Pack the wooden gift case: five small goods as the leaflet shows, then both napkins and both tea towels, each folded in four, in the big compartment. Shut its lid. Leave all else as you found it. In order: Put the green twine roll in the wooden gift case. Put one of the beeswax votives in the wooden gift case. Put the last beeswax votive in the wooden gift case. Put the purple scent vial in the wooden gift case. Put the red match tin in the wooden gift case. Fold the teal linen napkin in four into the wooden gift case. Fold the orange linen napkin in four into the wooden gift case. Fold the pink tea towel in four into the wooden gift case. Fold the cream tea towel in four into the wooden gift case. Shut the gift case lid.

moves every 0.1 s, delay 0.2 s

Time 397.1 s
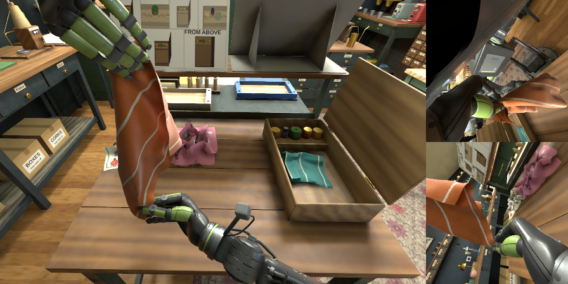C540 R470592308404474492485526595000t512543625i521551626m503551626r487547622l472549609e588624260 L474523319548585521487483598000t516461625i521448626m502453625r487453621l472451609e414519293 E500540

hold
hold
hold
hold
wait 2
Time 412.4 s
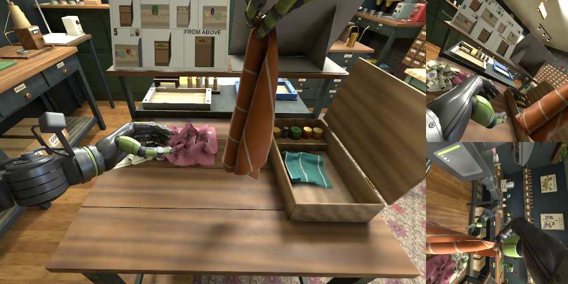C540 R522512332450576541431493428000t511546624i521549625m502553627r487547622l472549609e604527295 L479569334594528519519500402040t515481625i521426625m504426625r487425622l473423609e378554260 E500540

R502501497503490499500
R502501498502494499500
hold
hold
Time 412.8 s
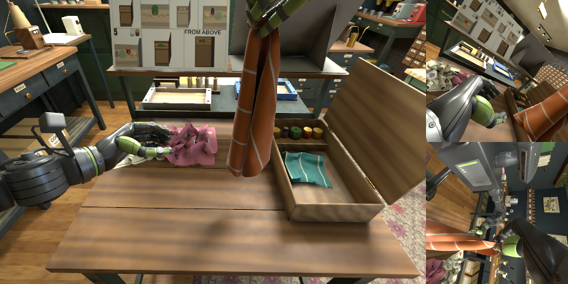C540 R522512331442574535448499415000t511546624i521549625m502553627r487547622l472549609e599527298 L479569334594528519519500402040t515481625i521426625m504426625r487425622l473423609e378554260 E500540

hold
hold
hold
hold
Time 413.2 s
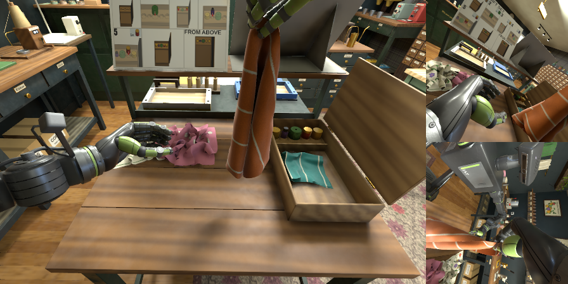C540 R523512331442574534449500414000t511546624i521549625m502553627r487547622l472549609e599527299 L479569334594528519519500402040t515481625i521426625m504426625r487425622l473423609e378554260 E500540

hold
hold
R502501498
hold
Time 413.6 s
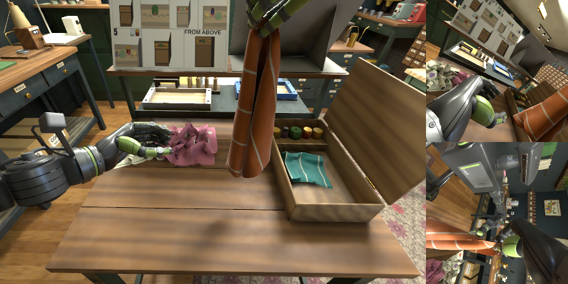C540 R522512331442574534449500414000t511546624i521549625m502553627r487547622l472549609e599527299 L479569334594528519519500402040t515481625i521426625m504426625r487425622l473423609e378554260 E500540

hold
hold
hold
hold
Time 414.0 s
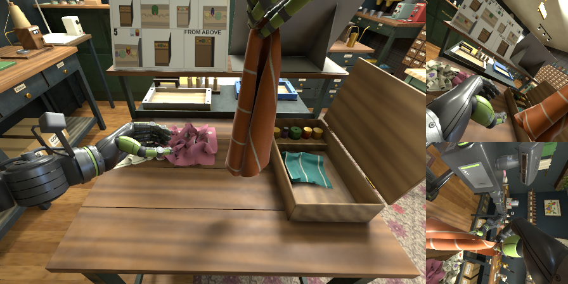C540 R523512330442574534449500414000t511546624i521549625m502553627r487547622l472549609e599527298 L479569334594528519519500402040t515481625i521426625m504426625r487425622l473423609e378554260 E500540

hold
hold
R501501498
hold
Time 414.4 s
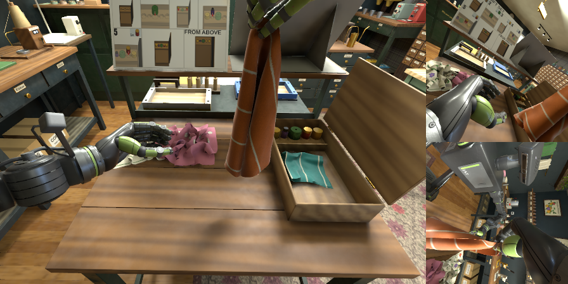C540 R523512330442574534449500414000t511546624i521549625m502553627r487547622l472549609e599527298 L479569334594528519519500402040t515481625i521426625m504426625r487425622l473423609e378554260 E500540

hold
hold
hold
hold
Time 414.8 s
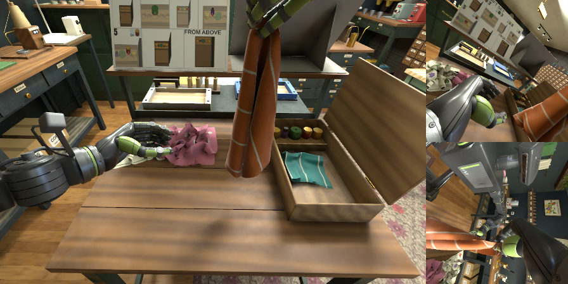C540 R522512330442574534449500414000t511546624i521549625m502553627r487547622l472549609e599527298 L479569334594528519519500402040t515481625i521426625m504426625r487425622l473423609e378554260 E500540

hold
hold
R504502497501497502500
R506503495502492503500
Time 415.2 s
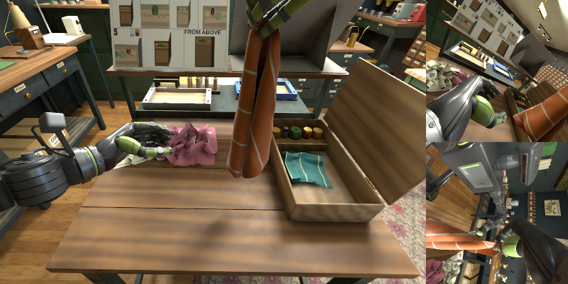C540 R522512330442574534449500414000t511546624i521549625m502553627r487547622l472549609e599527298 L479569334594528519519500402040t515481625i521426625m504426625r487425622l473423609e378554260 E500540

R509504492502487505500
R510504491502484507500e493505505
R512505491502483508500
R512505490502483508500
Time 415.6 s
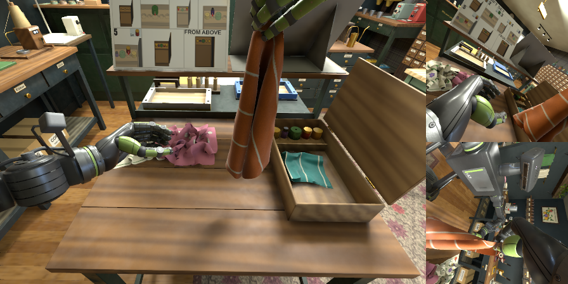C540 R524512328436571529459499409000t511546624i521549625m502553627r487547622l472549609e599530299 L479569334594528519519500402040t515481625i521426625m504426625r487425622l473423609e378554260 E500540

R511505490502483508500
R510505491502483507500
R508504492502486506500
R506503494502490504500
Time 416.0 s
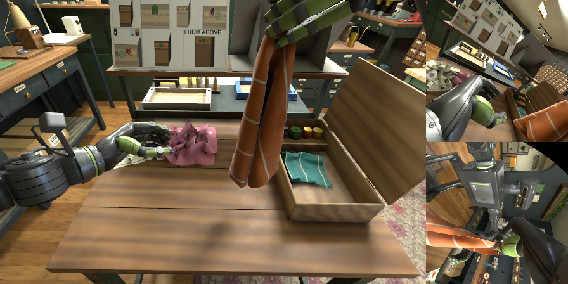C540 R528514324422562513483499402000t511546624i521549625m502553628r487547622l472549609e600535301 L479569333594528519519500402040t515481625i521426625m504426625r487425622l473423609e378554260 E500540

R504502496501494502500
hold
hold
hold
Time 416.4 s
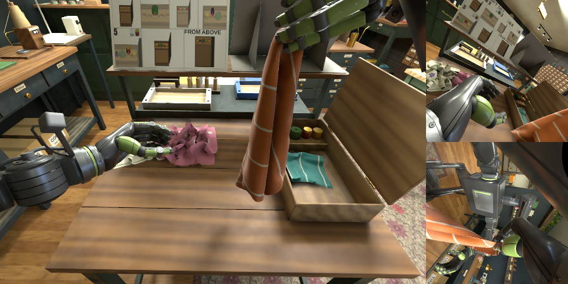C540 R530514322417556502498501400000t511546624i521549625m502553628r487547622l472549609e598537302 L479569333594528519519500402040t515481625i521426625m504426625r487425622l473423609e378554260 E500540

hold
hold
hold
hold
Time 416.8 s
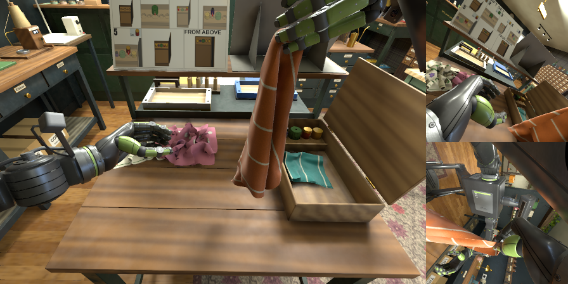C540 R530514322417556501499500400000t511546624i521549625m502553628r487547622l472549609e598537302 L479569333594528519519500402040t515481625i521426625m504426625r487425622l473423609e378554260 E500540

hold
hold
hold
hold
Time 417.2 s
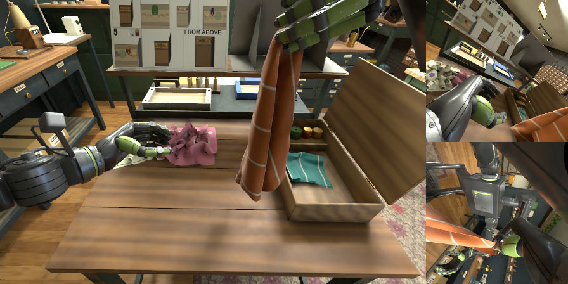C540 R530514322417556501498500400000t511546624i521549625m502553628r487547622l472549609e598537302 L479569333594528519519500402040t515481625i521426625m504426625r487425622l473423609e378554260 E500540

hold
hold
hold
hold
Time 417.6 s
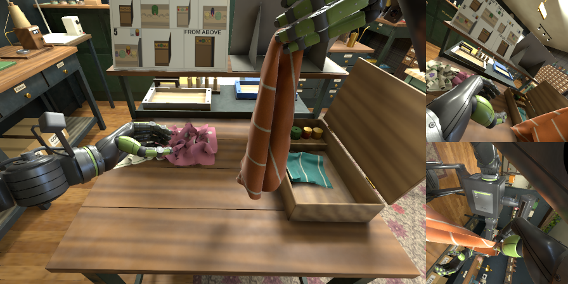C540 R530514322417556501498500400000t511546624i521549625m502553628r487547622l472549609e598537302 L479569333594528519519500402040t515481625i521426625m504426625r487425622l473423609e378554260 E500540

hold
hold
hold
hold
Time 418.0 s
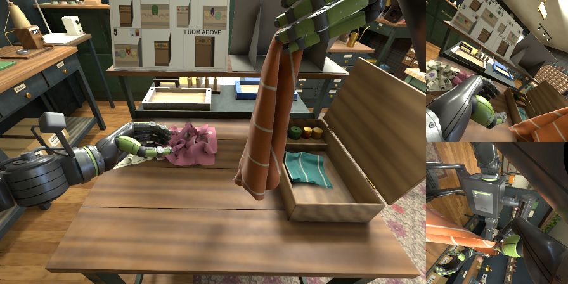C540 R530514322417556501498500400000t511546624i521549625m502553628r487547622l472549609e598537302 L479569333594528519519500402040t515481625i521426625m504426625r487425622l473423609e378554260 E500540

hold
hold
hold
hold
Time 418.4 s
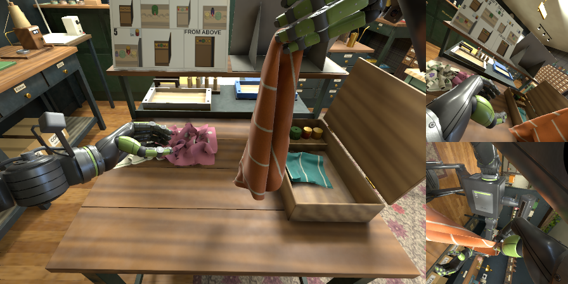C540 R530514322417556501498500400000t511546624i521549625m502553628r487547622l472549609e598537302 L479569333594528519519500402040t515481625i521426625m504426625r487425622l473423609e378554260 E500540

hold
hold
hold
hold
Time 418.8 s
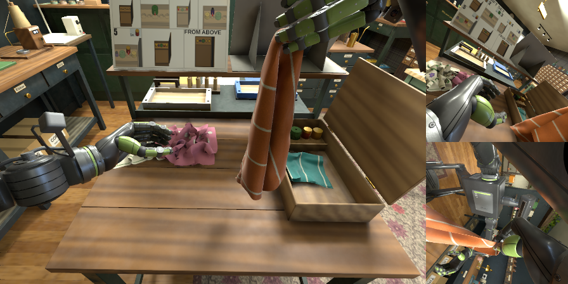C540 R530514322417556501498500400000t511546624i521549625m502553628r487547622l472549609e598537302 L479569333594528519519500402040t515481625i521426625m504426625r487425622l473423609e378554260 E500540

hold
hold
hold
hold
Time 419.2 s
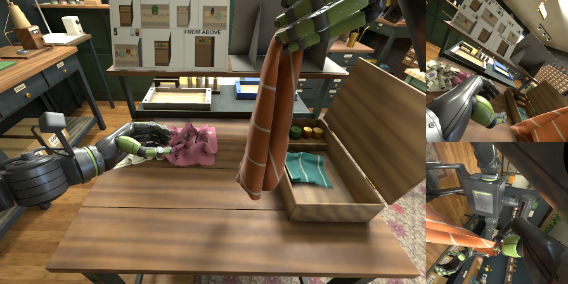C540 R530514322417556501498500400000t511546624i521549625m502553628r487547622l472549609e598537302 L479569333594528519519500402040t515481625i521426625m504426625r487425622l473423609e378554260 E500540

hold
hold
hold
hold
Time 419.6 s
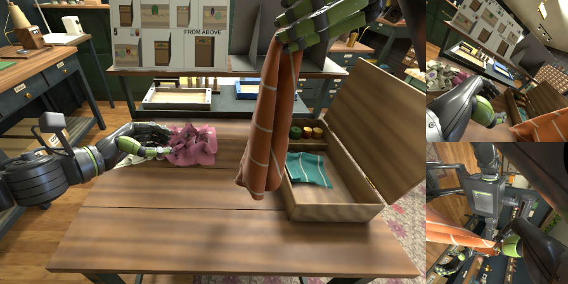C540 R530514322417556501498500400000t511546624i521549625m502553628r487547622l472549609e598537302 L479569333594528519519500402040t515481625i521426625m504426625r487425622l473423609e378554260 E500540

hold
R500501500500504500500 L504502497500499500500t500501500i500499500m500499500r500499500l500499500
R498500501499508499500 L506503495500498499500
R497499503498512498500e500491498 L509504492500497499500
R495498504498515497500 L510504490501496499500
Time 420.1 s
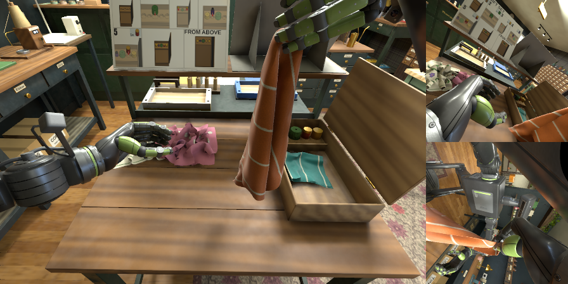C540 R530514322418556503496500400000t511546624i521549625m502553628r487547622l472549609e598538302 L479569333594528519520500402040t515481625i521426625m504425625r487425622l473423609e378555260 E500540

R494499504498517497500 L511504490501496498500
R494499505498518497500 L510504490501496498500
R494498505498518497500 L509503492500497499500e499499497
R494499504498516497500 L506502495500498499500e499498495
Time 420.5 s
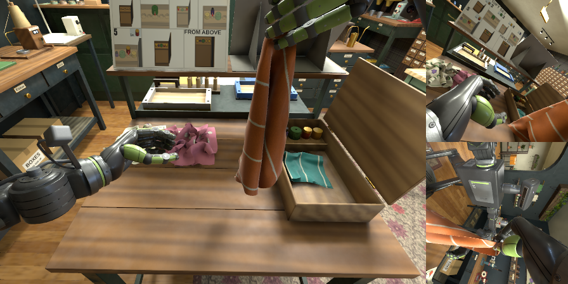C540 R527514325422560518476498403000t511546624i521549625m502553628r487547622l472549609e602536300 L482571330594526524525500403042t515482625i521425625m504425625r487424622l473422609e379557262 E500540

R496500502499510498500 L504501498
R500500500
hold
hold
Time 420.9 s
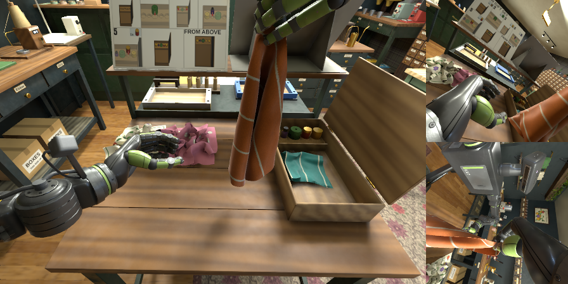C540 R524513328431565533455497411000t511546624i521549625m502553628r487547622l472549609e605534297 L484571328593524527528500404042t515482625i521425625m504425625r487424622l473422609e380558264 E500540

hold
hold
hold
hold
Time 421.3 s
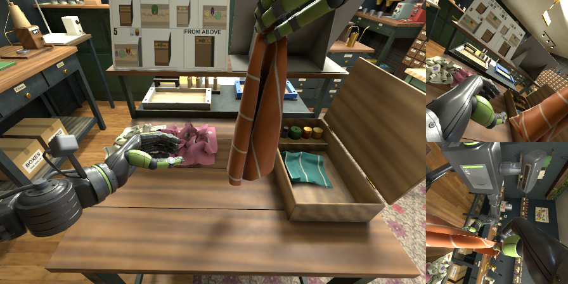C540 R525513328431565533455497411000t511546624i521549625m502553628r487547622l472549609e605534297 L484571328593524527528500404042t515482625i521425625m504425625r487424622l473422609e380558264 E500540

hold
hold
hold
hold
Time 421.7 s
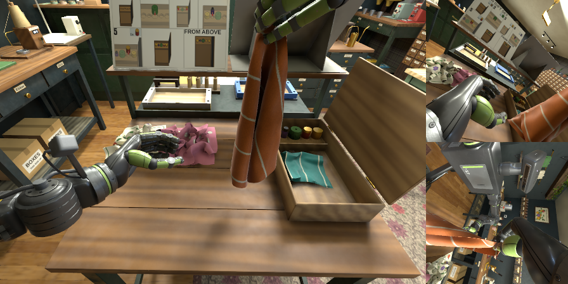C540 R525513328431564533455497411000t511546624i521549625m502553628r487547622l472549609e605534297 L484571328593524527528500404042t515482625i521425625m504425625r487424622l473422609e380558264 E500540

hold
hold
hold
hold
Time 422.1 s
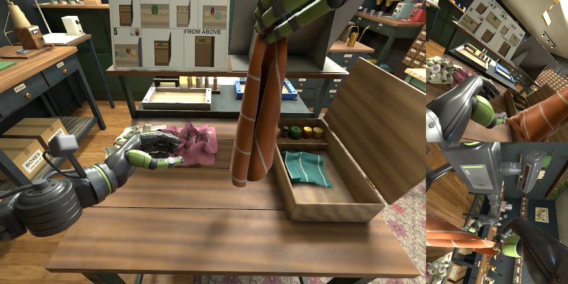C540 R525513328431564533455497411000t511546624i521549625m502553628r487547622l472549609e605534297 L484571328593524527528500404042t515482625i521425625m504425625r487424622l473422609e380558264 E500540

hold
hold
hold
hold
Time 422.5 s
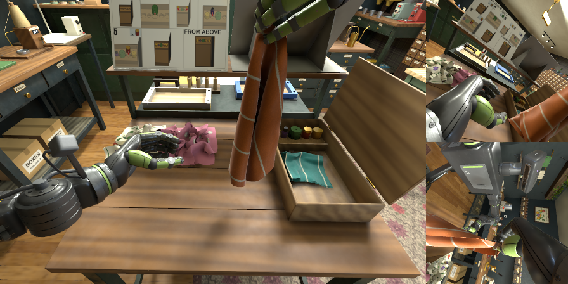C540 R525513328431564533455497411000t511546624i521549625m502553628r487547622l472549609e605534297 L484571328593524527528500404042t515482625i521425625m504425625r487424622l473422609e380558264 E500540

hold
hold
hold
hold
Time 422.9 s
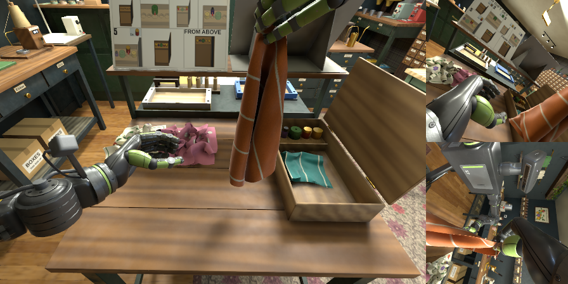C540 R525513328431564533455497411000t511546624i521549625m502553628r487547622l472549609e605534297 L484571328593524527528500404042t515482625i521425625m504425625r487424622l473422609e380558264 E500540

hold
hold
hold
hold
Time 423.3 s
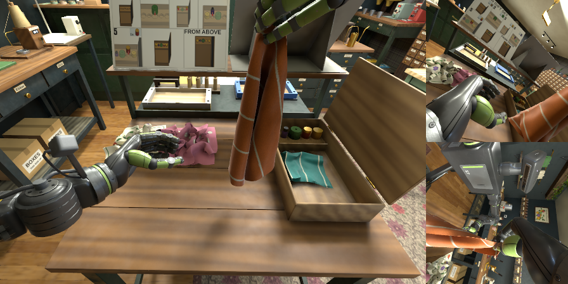C540 R525513328431564533455497411000t511546624i521549625m502553628r487547622l472549609e605534297 L484571328593524527528500404042t515482625i521425625m504425625r487424622l473422609e380558264 E500540

hold
hold
hold
hold
